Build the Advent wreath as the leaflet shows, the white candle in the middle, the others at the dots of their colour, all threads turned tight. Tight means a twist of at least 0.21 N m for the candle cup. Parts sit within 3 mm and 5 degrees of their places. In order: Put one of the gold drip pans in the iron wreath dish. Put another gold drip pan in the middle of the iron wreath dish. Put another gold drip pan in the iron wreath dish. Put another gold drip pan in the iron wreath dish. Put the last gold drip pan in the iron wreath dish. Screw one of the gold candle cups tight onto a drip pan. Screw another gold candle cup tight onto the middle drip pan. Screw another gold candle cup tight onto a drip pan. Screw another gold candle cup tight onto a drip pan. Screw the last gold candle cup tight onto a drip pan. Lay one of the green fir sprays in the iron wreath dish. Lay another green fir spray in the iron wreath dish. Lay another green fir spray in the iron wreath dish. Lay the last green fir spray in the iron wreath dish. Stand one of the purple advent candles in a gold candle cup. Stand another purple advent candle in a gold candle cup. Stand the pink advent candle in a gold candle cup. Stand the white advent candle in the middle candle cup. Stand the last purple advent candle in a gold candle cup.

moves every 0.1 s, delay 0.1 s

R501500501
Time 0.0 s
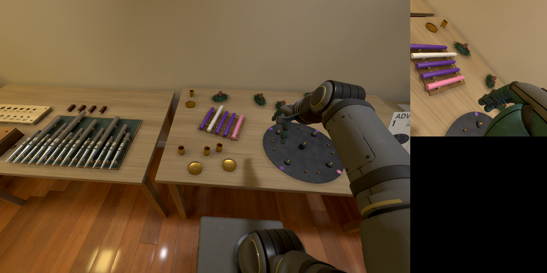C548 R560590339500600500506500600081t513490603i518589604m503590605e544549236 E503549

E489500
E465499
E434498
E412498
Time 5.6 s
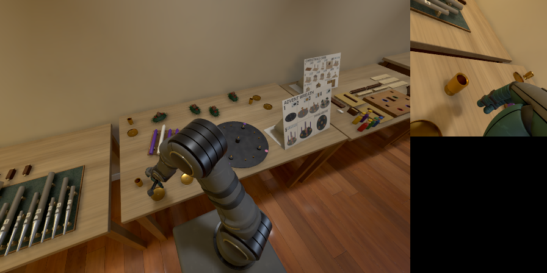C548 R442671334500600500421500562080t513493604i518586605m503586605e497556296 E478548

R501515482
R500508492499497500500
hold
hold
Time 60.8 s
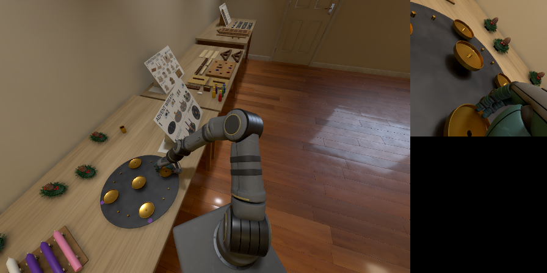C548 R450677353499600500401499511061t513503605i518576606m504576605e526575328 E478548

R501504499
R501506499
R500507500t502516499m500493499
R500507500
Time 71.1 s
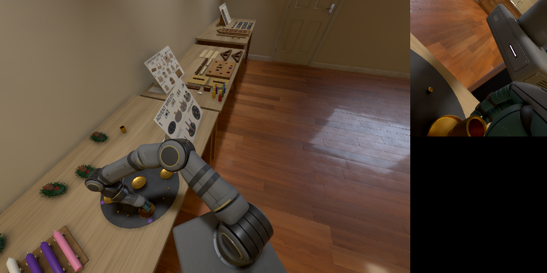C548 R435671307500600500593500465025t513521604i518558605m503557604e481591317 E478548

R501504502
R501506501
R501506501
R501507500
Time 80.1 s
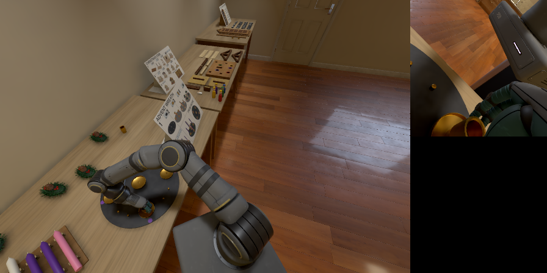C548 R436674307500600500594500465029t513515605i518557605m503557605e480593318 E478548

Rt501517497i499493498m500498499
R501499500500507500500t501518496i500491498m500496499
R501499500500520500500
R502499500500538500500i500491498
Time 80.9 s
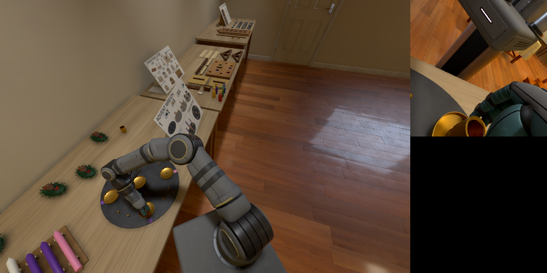C548 R436674307499600501557501418024t511519604i518556605m503555604e486592322 E478548

R501499500499578500500
R502499500499578500500
R502499500499577500500t506517496
R502499500499577500500
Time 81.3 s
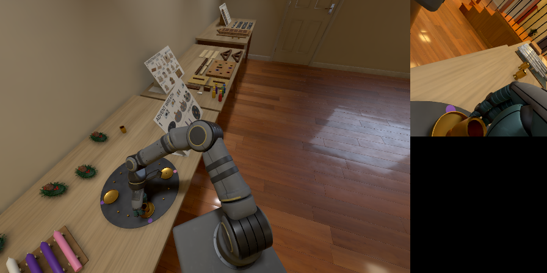C548 R435674307499600501478501402024t510519604i518556605m503555604e501584328 E478548

R502499500499577500500
R502499500499578500500
R503499500499578500500
R503499499499578500500
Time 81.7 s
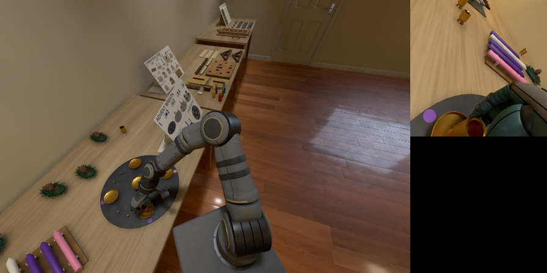C548 R435674307500600501413500450024t511519604i518557605m503556604e511572324 E478548

R503499499499577500500e478472463
R503499500500577500500
R503499500501577500500t507517496e464489467
R503499500501577500500
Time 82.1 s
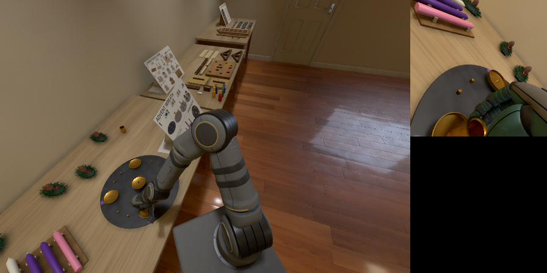C548 R435674307500600499405500531024t511520604i518557605m503556604e506563314 E478548

R503499500501577499500
R503499499501577499500
R502499498501577498500
R502499498500577499500e461531497
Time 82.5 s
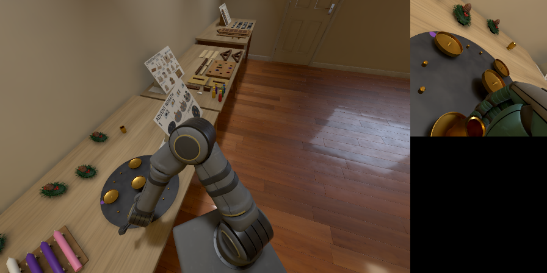C548 R435674308499600499459500591024t513520605i518557605m503556604e494564307 E478548

R502499498500577499500t505515496i499490497
R502499498500577499500
R501499499500577499500
R501499499500568499500t501508499i500495499m500499500
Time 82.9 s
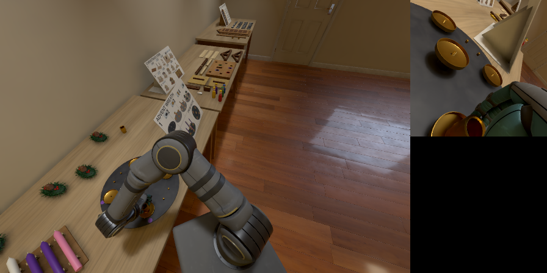C548 R435674308499600500539501592024t515520605i517558605m503556604e483574307 E478548

R501499499500551499500t499500500i501500500m500501500
R501499499500531499500t499499500i500501500
R501499500500514499500t500499500i500502500m500502500
R501499500500497500500t500498500i500502500m500502500
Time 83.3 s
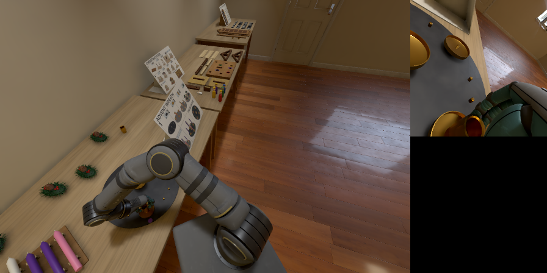C548 R436674307500600500581500559027t514518605i518559605m503557604e478582307 E478548

R501499501500481500500t500497500i500503500m500503500
R501499501500463500500t500495499i500504500m500506500
R500499501500447500500
R501500500500434500500t499498500m500504501
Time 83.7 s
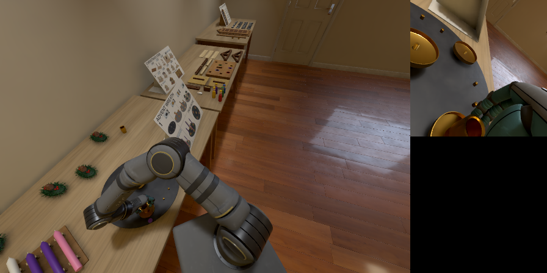C548 R436674307500600500566500575035t513515604i518563605m503561605e478580307 E478548

R501499500500428500500m500502501
R501499500500425500500
R501499500500424500500e536469503
R501500499500424500500
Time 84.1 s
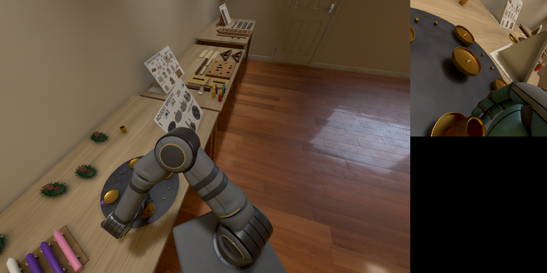C548 R435674308500600500495500600038t513514605i518564605m503564605e485571306 E478548

R502500499500424500500
R502500498499424500500e540483511
R503499499499424500500
R504500499499424500500
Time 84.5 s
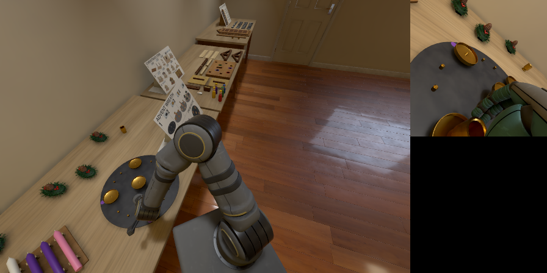C548 R434674307499600500423499563038t513514605i518564605m503564606e497563308 E478548

R504499500500424500500
R503500502500424500500
R502499504500424500500e525533542
R502499505500425501500e512538537
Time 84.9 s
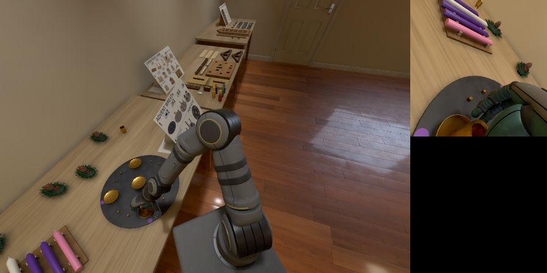C548 R435674306500600500401500485038t513514605i518564605m503564606e508565317 E478548

R501499505499425501500e498540530
R500499504499425501500
R500499503499424500500
R500499503500424500500
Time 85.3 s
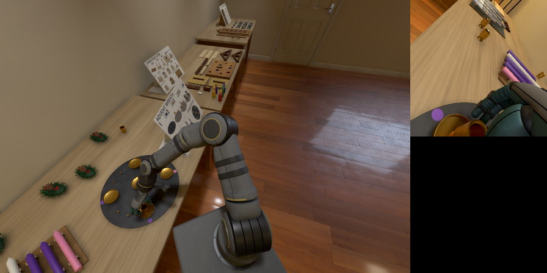C548 R435674307500600500444500417038t513514605i518564605m503564606e510576327 E478548

R500500503500425500500
R499500502500425500500
R499500501500425499500
R499499500500425499500
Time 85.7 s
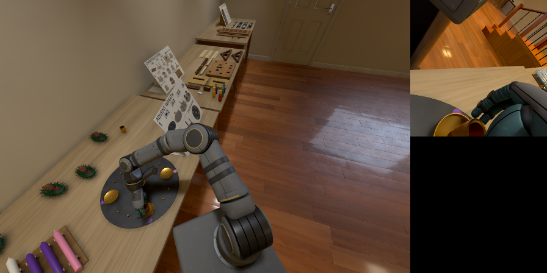C548 R436674307499600501524501403038t513514605i518564605m503564606e498588328 E478548

R499499500500425499500
R499499500500435499500t500506500i500495500m500494500
R499499500500452499500
R499499500500471499500i500495500
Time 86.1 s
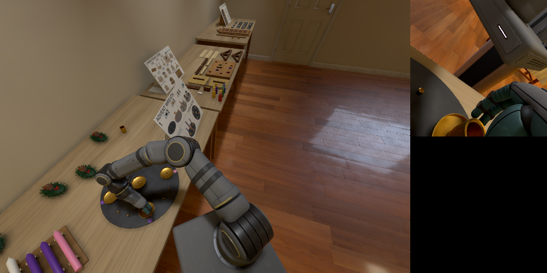C548 R436674308499600500585500448034t513515605i518562605m503562606e484593321 E478548

R499500499500486500500t499500500i500495500m500496500
Rt500505499i500498500m500499500
Rt500511498i500496499m500498499
Rt501517496i500493498m501497498
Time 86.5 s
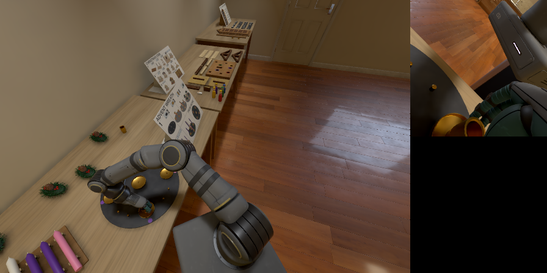C548 R436674307500600500593500464028t513517605i518558605m503557606e481594318 E478548

R501499499500500500500i499492497m501496498
R501499499500502500500t501518495i499490497
R501499499500514500500t502525492i499486495m500494498
R501499499500529500500t502526491i500485495
R501499500500547500500t502528490i500483494m500492497
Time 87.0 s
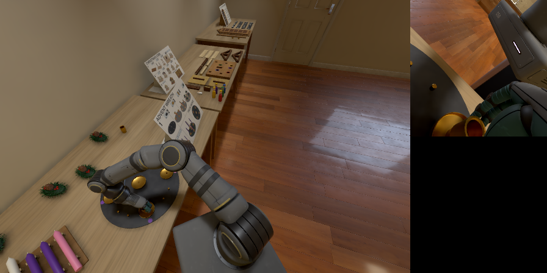C548 R436674307500600500592500462024t513519604i517557605m504556604e481594318 E478548

R502499500499562500500i499484495m500493498
R502499500499571500500t503525491i499485495
R501499499499576500500t504523493i499488497m500494499
R501499499499577500500t505519495i499491498m500495499
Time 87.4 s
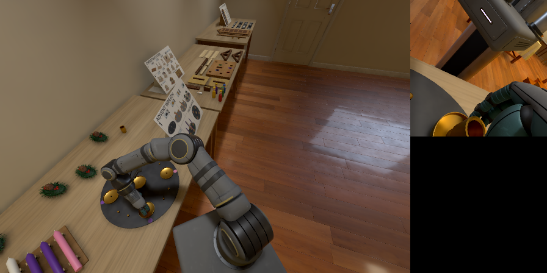C548 R436674307500600501557501418024t511520604i518556604m503555604e488592324 E478548

R501499499499578500500t505516496i499493498m500496499
R501499500499578500500t504513497i499495499m500497499
R501499500499578500500t504510498i500496499m500499499
R502499500499578500500t503509498i500497499
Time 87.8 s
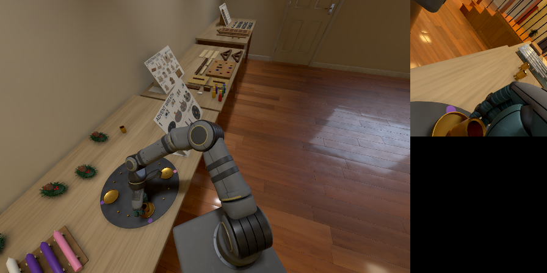C548 R435674307500600501479501402024t512519604i518556605m503555605e503583328 E478548

R502499500499578500500t504510498i500496499
R502499500499578500500t504514497i500493498m500497499
R502499500499578500500t505520495i499489497m501494499
R502500500499578501500t505523493i499487496m501493498
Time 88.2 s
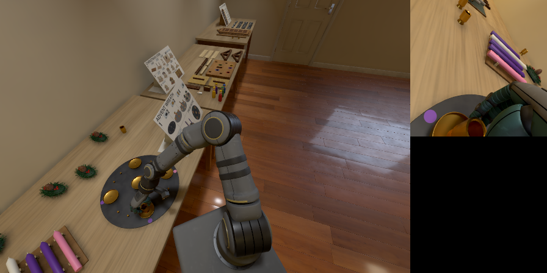C548 R435674307501600500413501450025t512519604i518557605m503556605e511571324 E478548

R502499500500578501500e469472456
R502499501501578501500t506521494
R502499501501577500500t507520495i500488497e461492464
R503499501501577499500t507518495i500489497
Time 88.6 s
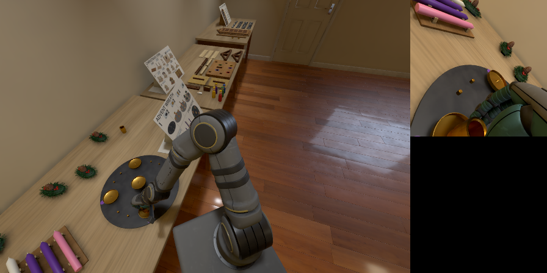C548 R434674307499600499405500531024t511520604i517557605m503556605e504562311 E478548

R503499500501577499500t506517495i500490497m500494498
R503499499500578498500t504515496i500492498m500496498
R503499498500578499500t503513497i499493498m500497499e462527496
R503499498500578499500t502513497
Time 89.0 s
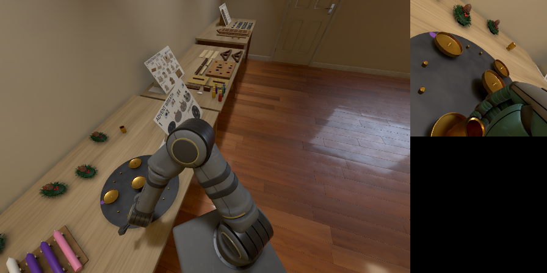C548 R435674308499600500458500591024t514519605i518557605m503555605e492564305 E478548

R503499498500577499500i499492498
R502499498500577498500i500491498
R502499498500574499500t501511498i500492499
R502499498500560499500t500504499i500497499m500499499
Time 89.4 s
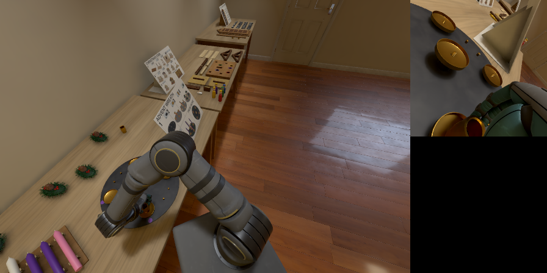C548 R435674308499600500540500592025t515520604i517558605m503556605e482574305 E478548

R501499499500541499500t500499500i499500500m500501500
Rt500499500i499501500m500502500
R501499500499505500500t500498500i499502500m500502500
R501500500499488500500t500498500i500502500m500503500
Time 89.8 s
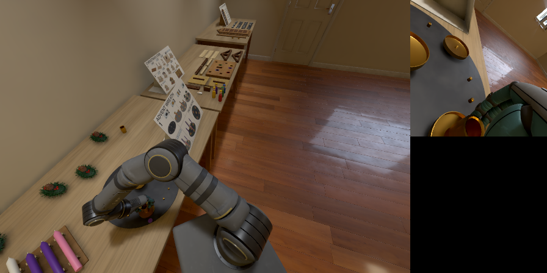C548 R435674307500600500582500558027t514518605i517559606m503557605e477581306 E478548

R501500501500472500500t500495500i500505500m500506500
R501500501500454500500t499496500
R501499501500439501500m500505500
R501499500500430500500t499499500i501501500
